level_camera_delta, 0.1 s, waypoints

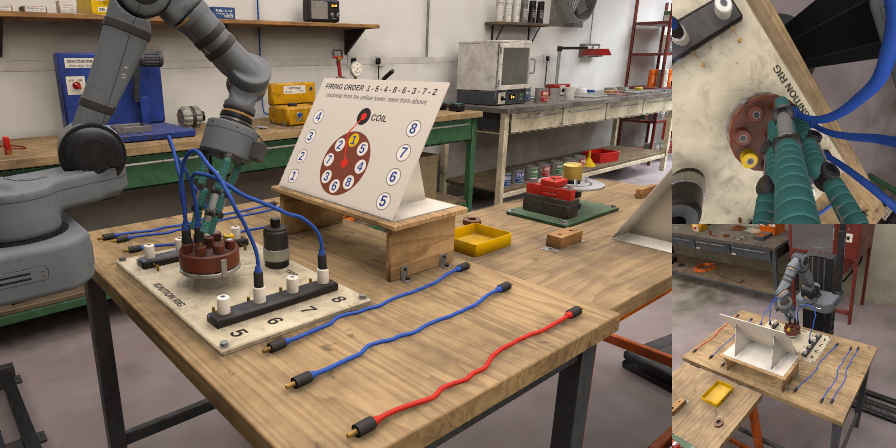R -252 303 1005, -28 90 -34, -58 -44 -68, 20. Base. Camera 446, 0 29 96, 100 1 0

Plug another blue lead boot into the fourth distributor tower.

R500507501501500499480
